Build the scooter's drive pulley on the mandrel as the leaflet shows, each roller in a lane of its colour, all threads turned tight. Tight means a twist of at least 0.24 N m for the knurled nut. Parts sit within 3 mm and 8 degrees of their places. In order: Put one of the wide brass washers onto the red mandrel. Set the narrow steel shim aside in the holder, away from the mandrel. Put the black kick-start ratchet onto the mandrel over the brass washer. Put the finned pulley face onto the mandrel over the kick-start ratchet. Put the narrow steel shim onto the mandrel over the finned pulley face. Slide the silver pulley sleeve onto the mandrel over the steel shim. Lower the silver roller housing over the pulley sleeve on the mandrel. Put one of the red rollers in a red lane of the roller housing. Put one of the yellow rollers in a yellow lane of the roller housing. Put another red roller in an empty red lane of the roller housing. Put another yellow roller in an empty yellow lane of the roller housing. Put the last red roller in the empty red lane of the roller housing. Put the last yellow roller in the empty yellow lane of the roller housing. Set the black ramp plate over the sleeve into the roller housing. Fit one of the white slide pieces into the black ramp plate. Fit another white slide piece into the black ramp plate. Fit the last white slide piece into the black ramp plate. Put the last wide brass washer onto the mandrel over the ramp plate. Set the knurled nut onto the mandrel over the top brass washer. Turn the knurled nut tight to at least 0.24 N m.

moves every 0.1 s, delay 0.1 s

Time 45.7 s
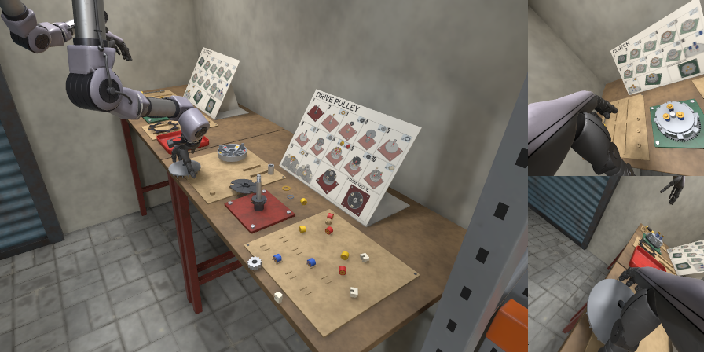C531 R432651512502600497447504585096t515471614i528622614m505622616r482622611l458613595e405560440 L335589661500600500453500412096t515512623i526395624m505394625r484394622l460398603e303549562

Ri499495504m500499500r501495504l501496504
Rt500503501i499495503r501495504l501496503
Ri500500499m500501499r501494504l501495503
Rt500502500i500501499r501494504l501495504
Rt500503501r501494503l501495503
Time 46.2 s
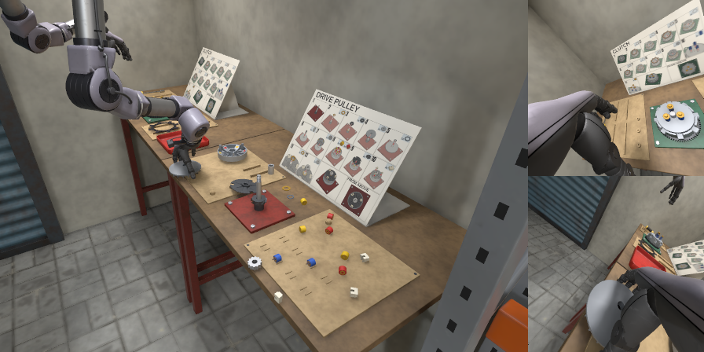C531 R432651512502600497447503585096t515477618i527617617m505620616r483615617l460604602e405560440 L335589661500600500453500412096t515512623i526395624m505394625r484394622l460398603e303549562

Rt500505502r501494503l501496502
Rr501494503
Rr500499500
Rt500502501r500501499l500501500
Rt500503502
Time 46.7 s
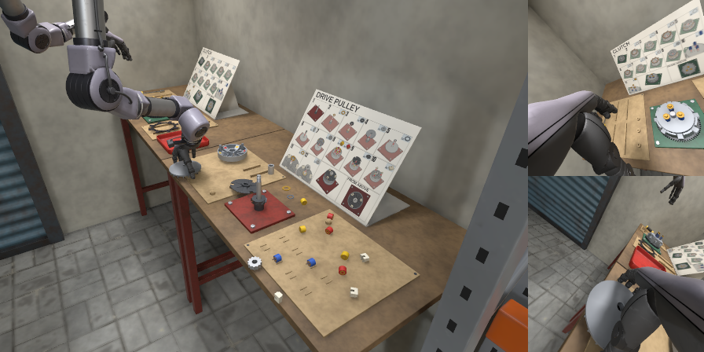C531 R432651512502600497447503585096t515482619i527619616m505621616r484609621l461599605e405560440 L335589661500600500453500412096t515512623i526395624m505394625r484394622l460398603e303549562

Rt500503502
Rt500504502l500499500
Rt500504502
hold
Rt500503501l500502499
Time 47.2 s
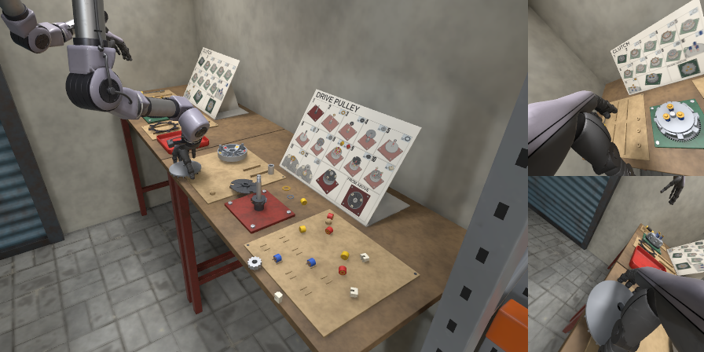C531 R432651512502600497447504585096t516486622i527619616m505621616r483611619l461599604e405560440 L335589661500600500453500412096t515512623i526395624m505394625r484394622l460398603e303549562

Rt499504502
hold
Rl500502499
Rt500504501l499504498
Rt500506501
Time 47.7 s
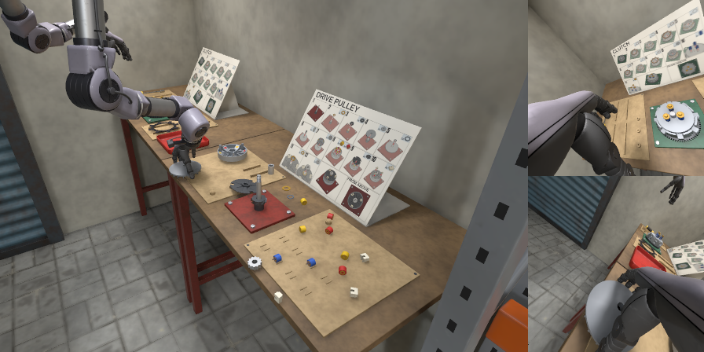C531 R432651512502600497447504585096t515490624i527619616m505621616r483611619l460601603e405560440 L335589661500600500453500412096t515512623i526395624m505394625r484394622l460398603e303549562

Rt500501500
Rt500498500
Ri500497501m500498500r500503498l499504497
Rt500509502i500493503m500496501
Rt501523503i499487505m500492502r500501499
Rt501532502i499485505m500492503r500497501
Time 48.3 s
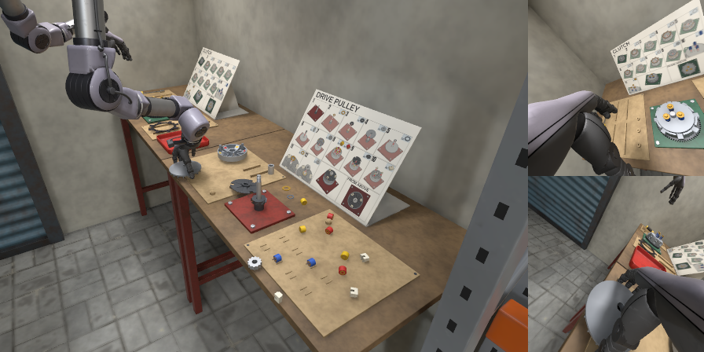C531 R432651512502600497447504585096t515493624i527615618m505618617r483613618l459606601e405560440 L335589661500600500453500412096t515512623i526395624m505394625r484394622l460398603e303549562

Ri499486505
Rt501527502i499485505m500494502
Ri499485505r500498501
R499499501t502526502i499485505
R499498501i499485505
R500495501
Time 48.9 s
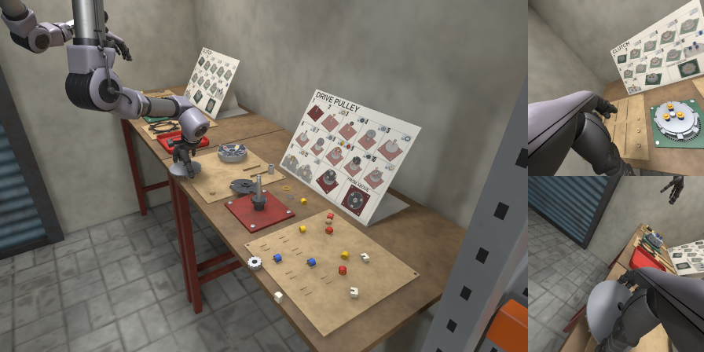C531 R432651512502600497447504585096t514497625i527614618m505616618r483611619l459606600e405560440 L335589661500600500453500412096t515512623i526395624m505394625r484394622l460398603e303549562

R500493500
R501491500
R500490500
R500489500
R500491500
